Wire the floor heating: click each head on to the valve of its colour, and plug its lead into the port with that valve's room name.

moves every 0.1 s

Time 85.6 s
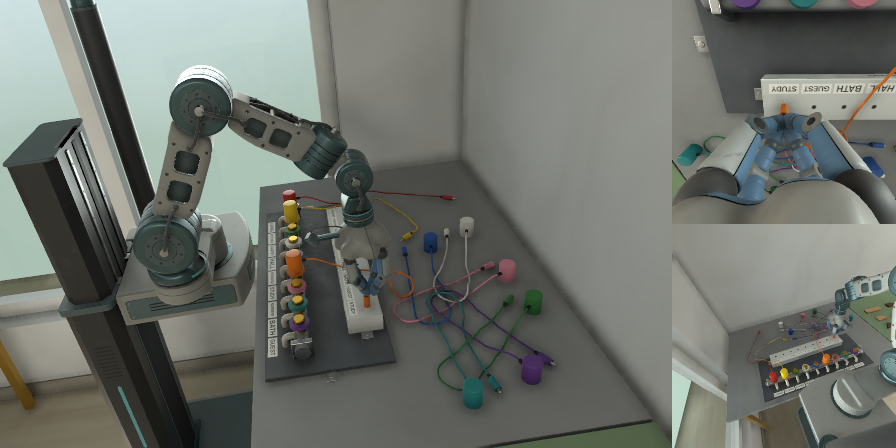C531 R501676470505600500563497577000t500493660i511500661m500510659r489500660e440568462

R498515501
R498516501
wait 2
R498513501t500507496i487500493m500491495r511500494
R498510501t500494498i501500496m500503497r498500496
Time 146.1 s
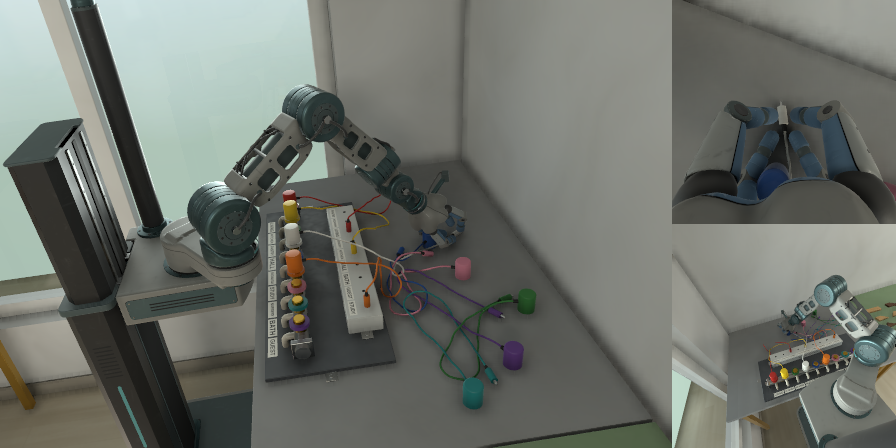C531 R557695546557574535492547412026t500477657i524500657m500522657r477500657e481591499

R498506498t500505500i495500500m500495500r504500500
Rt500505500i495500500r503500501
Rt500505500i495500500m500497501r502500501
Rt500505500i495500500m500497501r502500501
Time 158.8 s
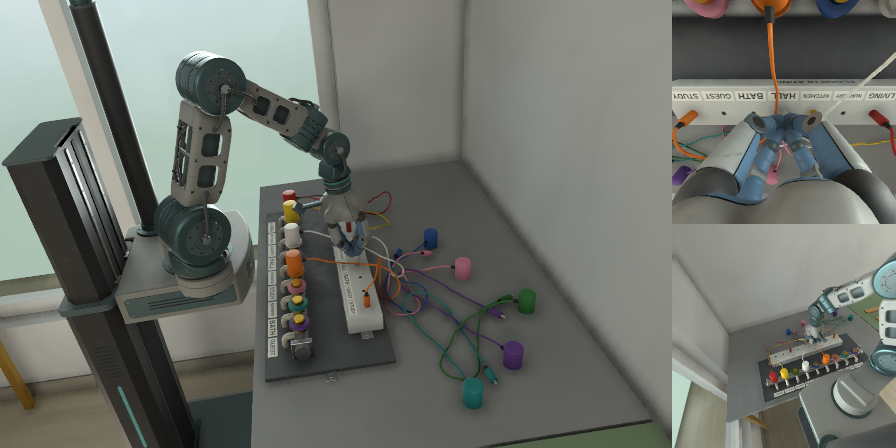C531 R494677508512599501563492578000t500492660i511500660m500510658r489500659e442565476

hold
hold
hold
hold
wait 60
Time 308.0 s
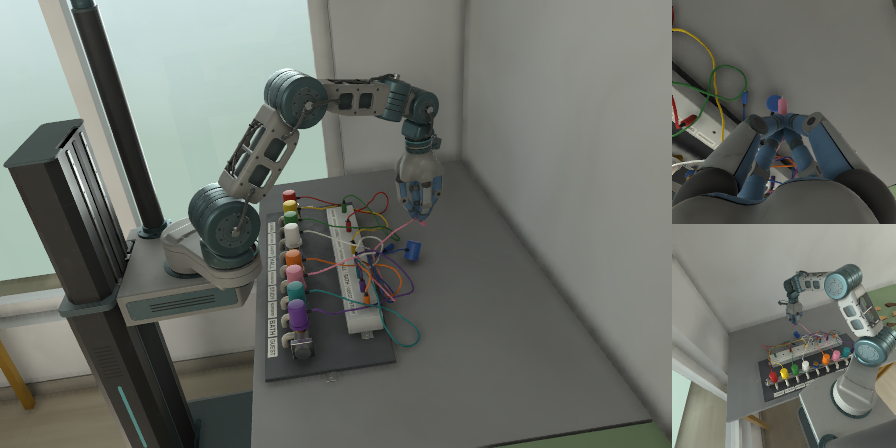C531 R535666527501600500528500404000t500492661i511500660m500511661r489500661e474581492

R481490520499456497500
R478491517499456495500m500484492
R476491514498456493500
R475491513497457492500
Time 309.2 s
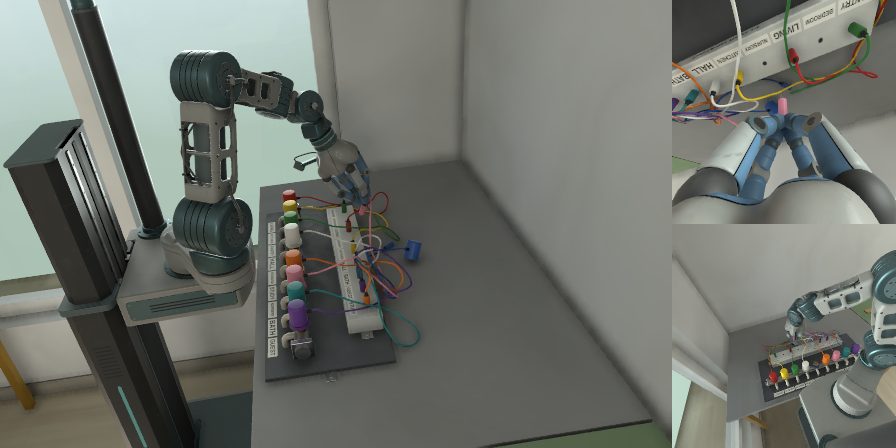C531 R499658535545589505573460555000t500492661i511500660m500511661r489500661e438565482

R469509495488477484500e491494492
R474513494490483485500
R480516495493489489500
R487517497495494493500t500512494
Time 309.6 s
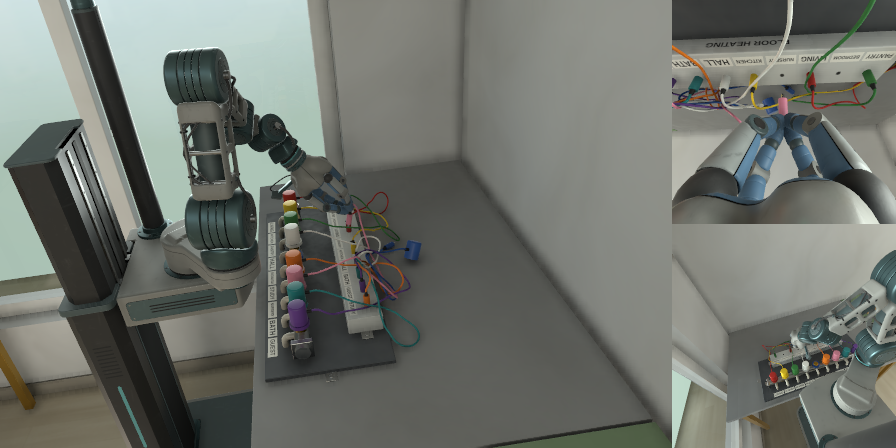C531 R490663533560579506550456575000t500492661i511500660m500511661r489500661e435564481

R494515498497497497500
R498510499
R500505499
hold
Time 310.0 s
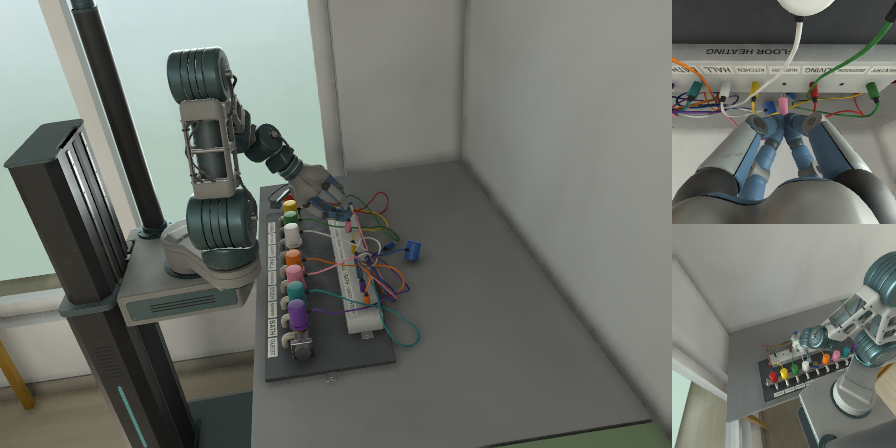C531 R489667533562578506548456576000t500491661i511500660m500511661r489500661e435565485

R500501500
hold
hold
hold
hold
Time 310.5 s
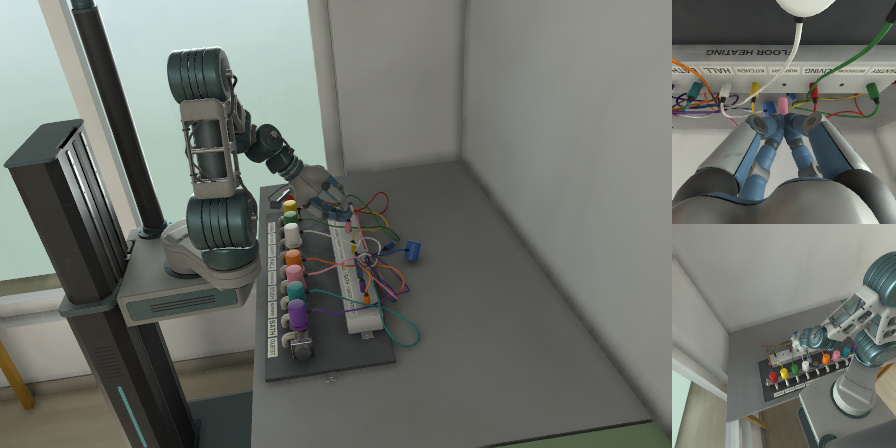C531 R489667533562579506548457576000t500491661i511500660m500511661r489500661e435565485

hold
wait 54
R500503500500500499500
R501507501501500497500
R501511502501500495500
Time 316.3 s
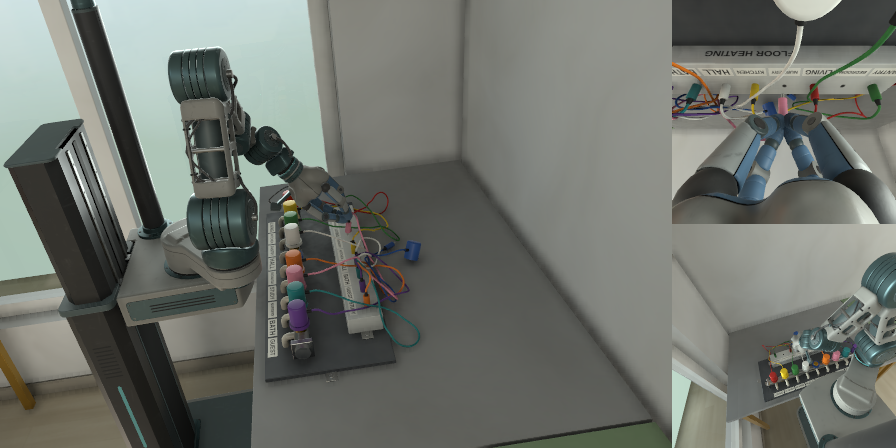C531 R489669533563577506547455576000t500491661i511500660m500511661r489500661e435565487

R502513502500500495500
R503511502500500496500e504503523
R504508500500500497500e503503517
R505506500e501503510
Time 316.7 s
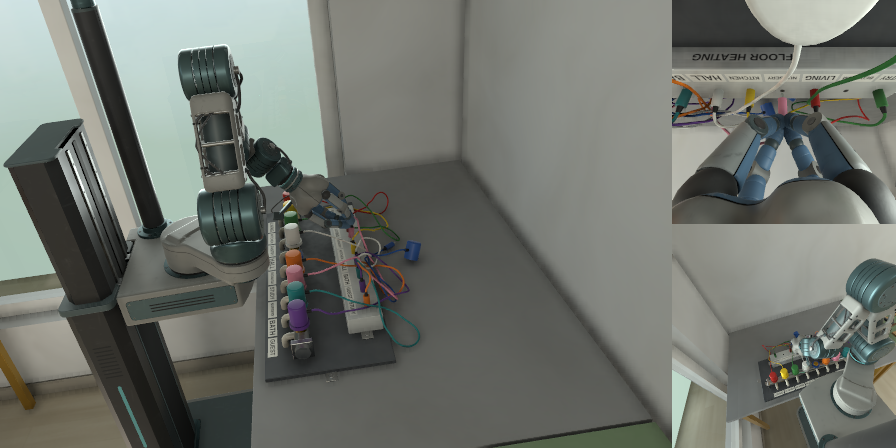C531 R490673534568573507544452576000t500491661i511500660m500511661r489500661e436567496

R505504500e500504504
R505502500e500503502
R504502501500500501500e500502499
R501500500500500505500e502498489
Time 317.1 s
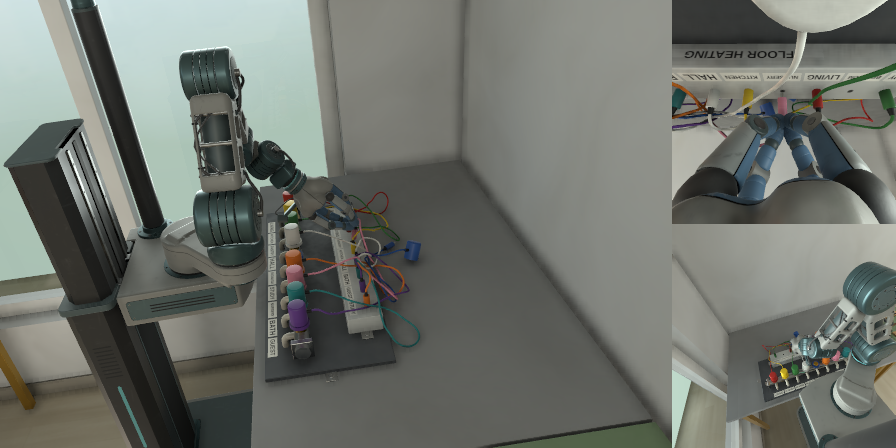C531 R492674534568573507545452576000t500491661i511500660m500511661r489500661e436568497

R500498499499500510500
R500496499499500515500
R500496500499500517500
R499496500499500517500
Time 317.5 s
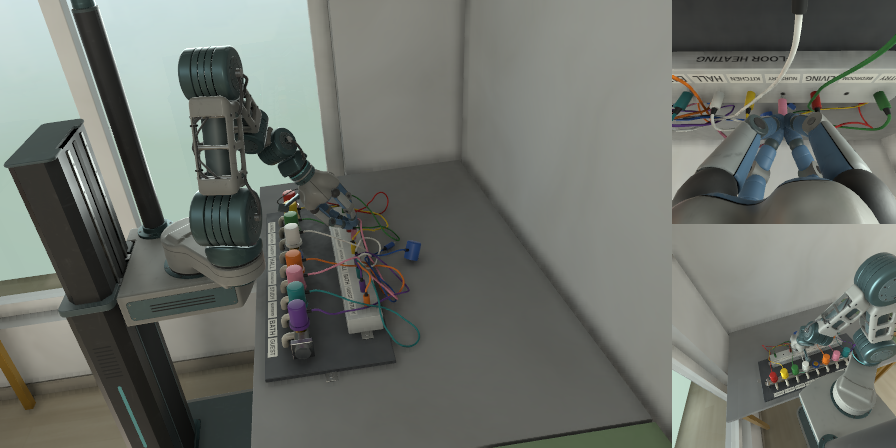C531 R492673534553585505553463576000t500491661i511500660m500511661r489500661e439565489

R500496500499500517500
R501497500499500518500
R501497500499500518500
R501497500499500517500
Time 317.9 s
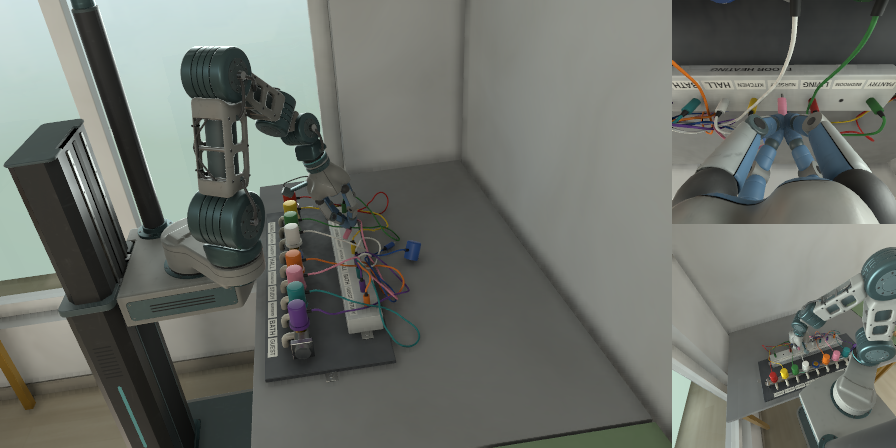C531 R491672534530595503560479577000t500491661i511500660m500511661r489500661e443564485

R501498500499500517500
R501499500499500516500
R501499500499500513500
R500500499499500508500
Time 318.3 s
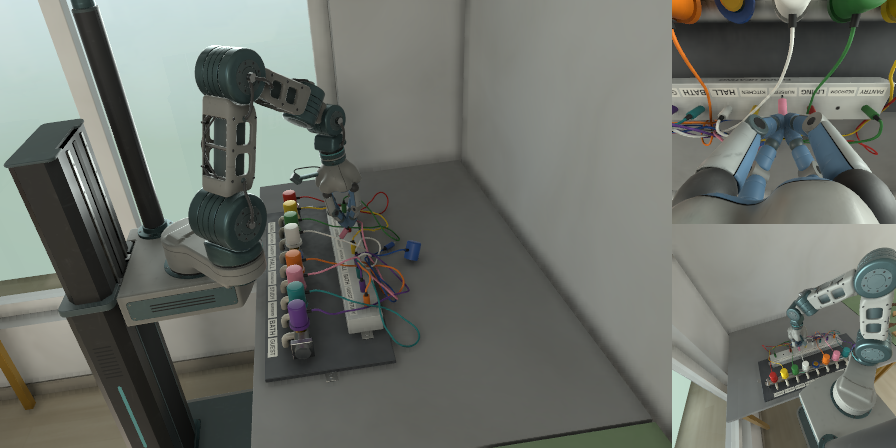C531 R491672534508600501563494577000t500491661i511500660m500511661r489500661e448566487

R500500499500500503500
hold
hold
hold
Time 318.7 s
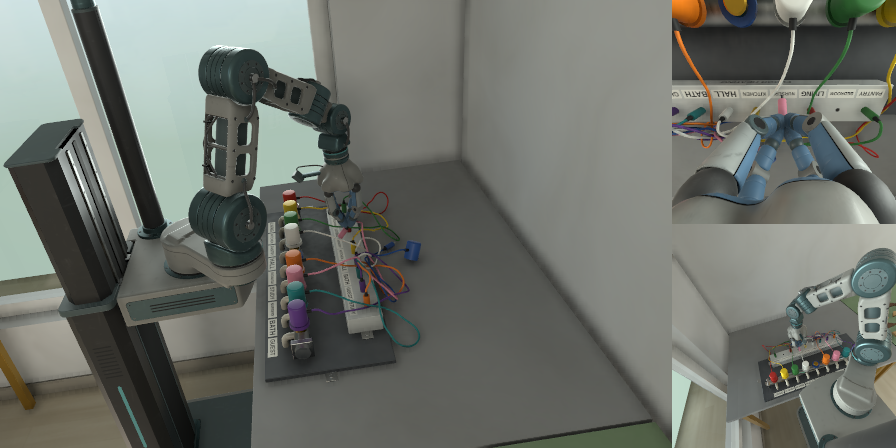C531 R491672533505600501563496578000t500491661i511500660m500511661r489500661e449566487

hold
hold
R500497500
R500495500500500499500
R499493500500500496500
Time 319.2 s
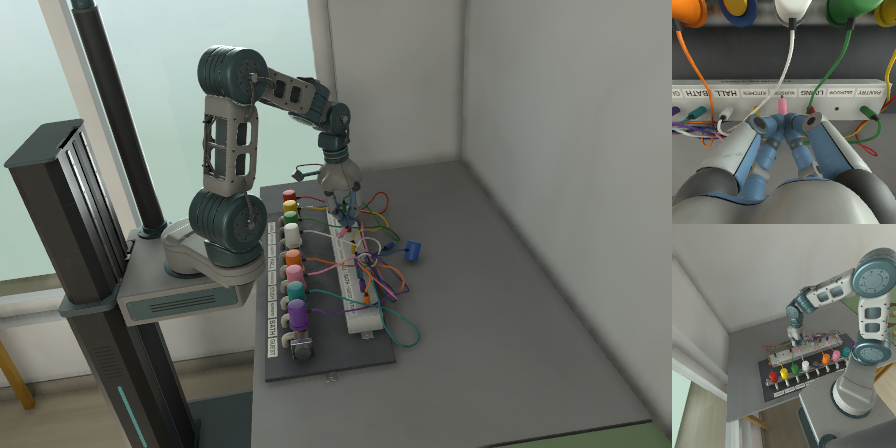C531 R491671533506600501563496577000t500491661i511500660m500511661r489500661e449566487

R498493500500500493500
R497494500501500488500
R497497499501500485500
R496499499501500483500
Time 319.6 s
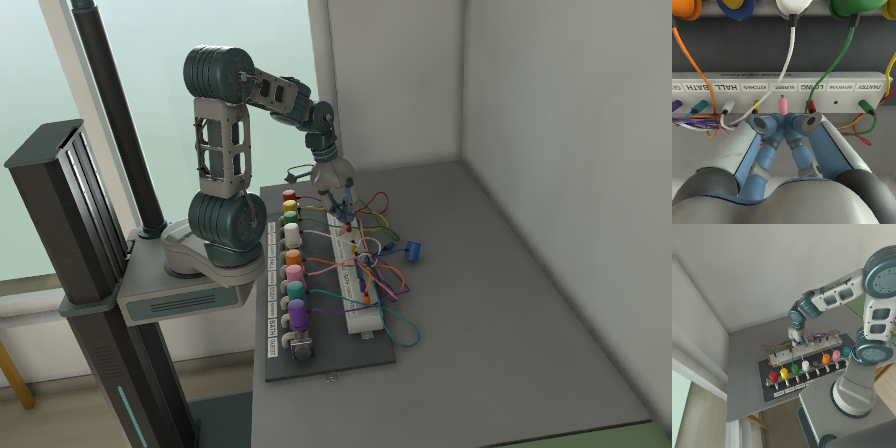C531 R490668533521598502562485577000t500491661i511500660m500511661r489500661e443564483

R496499500501500483500
R496499500501500483500
R497499500501500483500
R497500499501500483500
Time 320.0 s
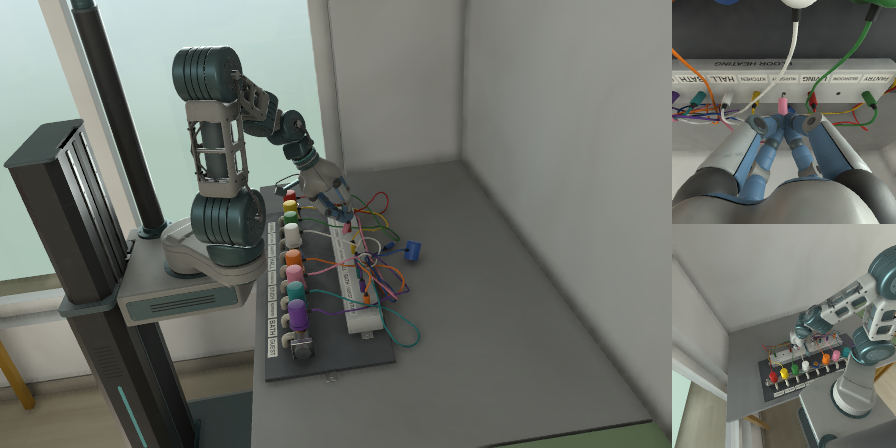C531 R489668533545589505556468577000t500491661i511500660m500511661r489500661e439563481

R496500500501500484500e491502510
R497499500501500487500
R498499500501500491500
R500500500500500496500
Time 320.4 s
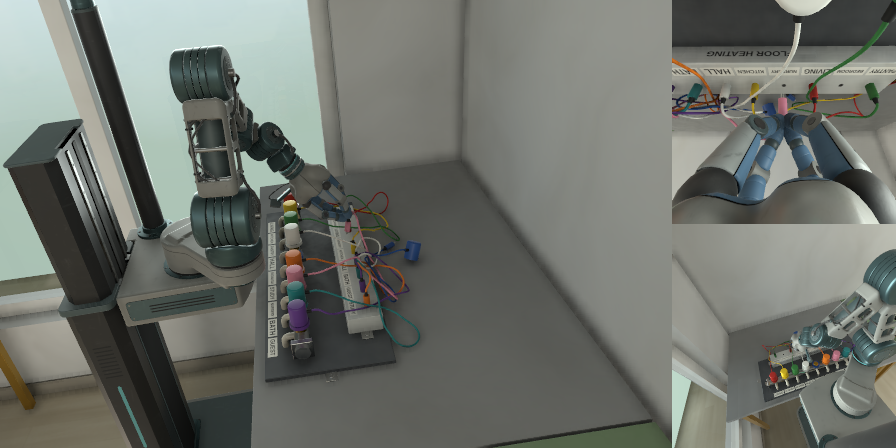C531 R489667533561579506549456576000t500491661i511500660m500511661r489500661e436564485

hold
hold
hold
hold
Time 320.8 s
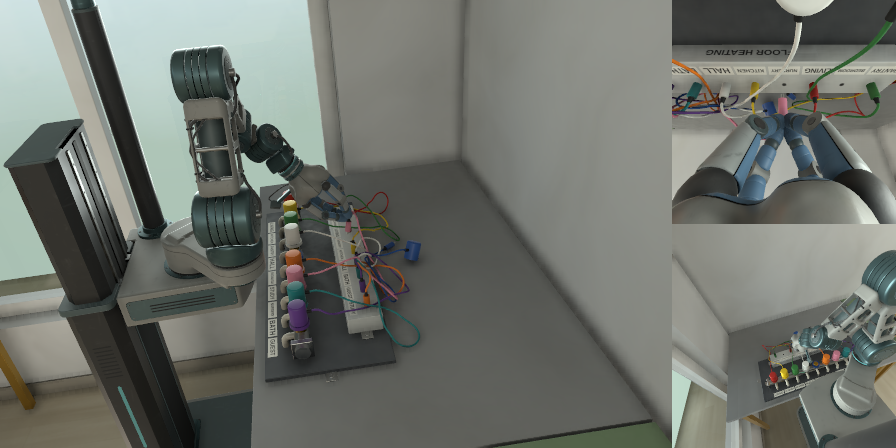C531 R489667533561579506548457576000t500491661i511500660m500511661r489500661e436564486

hold
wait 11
R500503500500500498500
R500507501500500497500
R501511502500500495500
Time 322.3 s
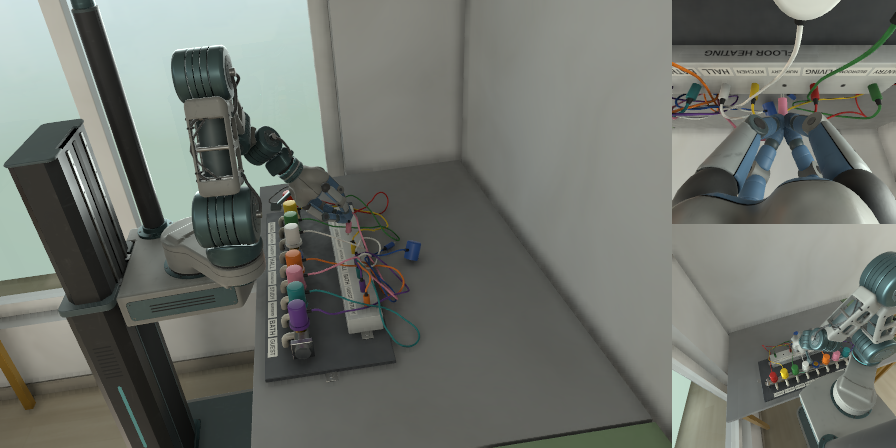C531 R489669533563577506547455576000t500491661i511500660m500511661r489500661e436565488

R502513502501500495500
R503511501501500496500
R504508501500500497500
R504506501
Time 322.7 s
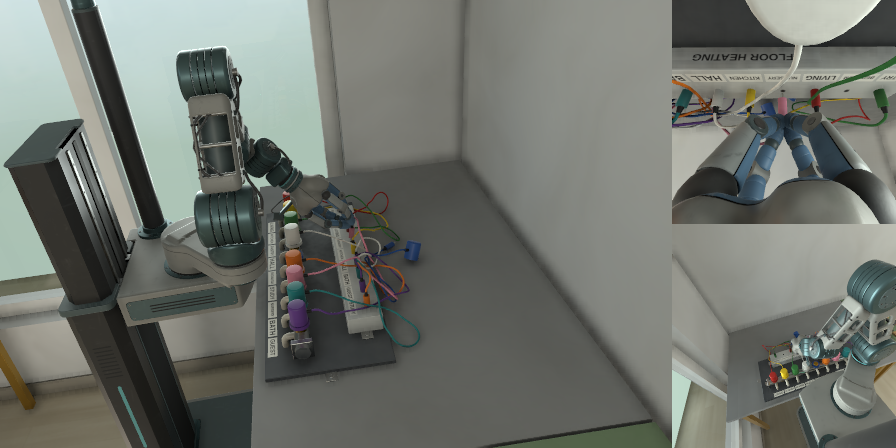C531 R490673534568573506545452576000t500491661i511500660m500511661r489500661e435567496

R505504501
R505502500
R503502499500500501500
R501500500500500505500
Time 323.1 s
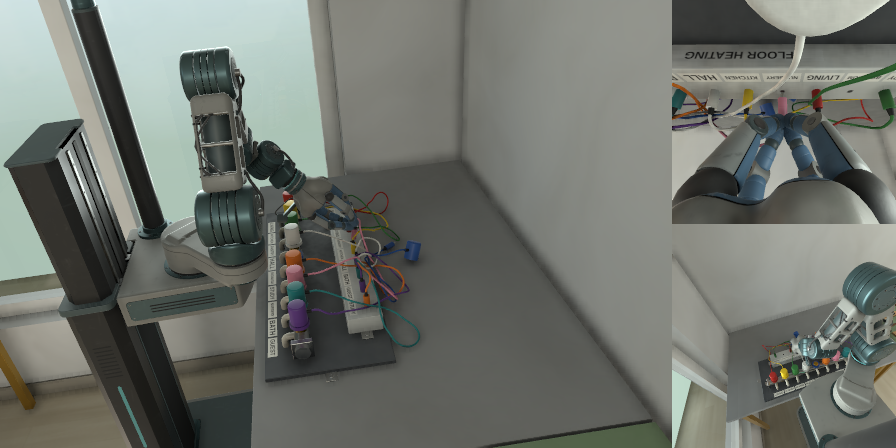C531 R492674534568573506545452576000t500491661i511500660m500511661r489500661e436568498

R500498499499500511500
R500496499499500515500
R500496500499500517500
R500496500499500517500
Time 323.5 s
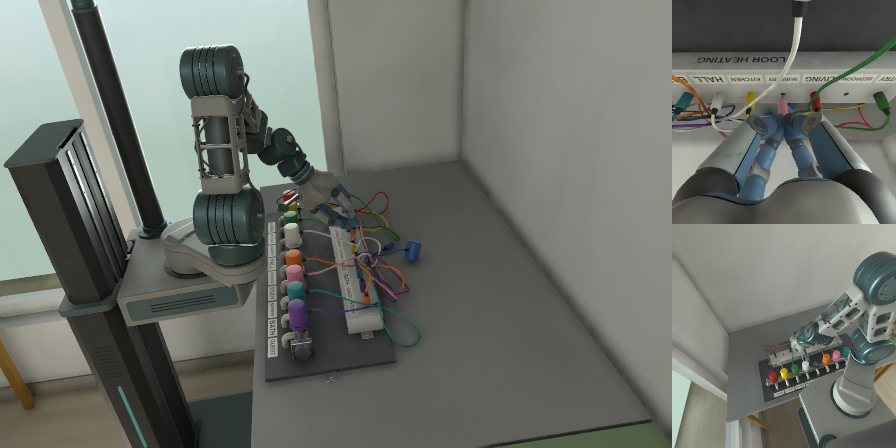C531 R492673534553585505553463576000t500491661i511500660m500511661r489500661e440565489

R500496500499500517500
R500496500499500517500
R501497500499500517500
R501498500499500518500
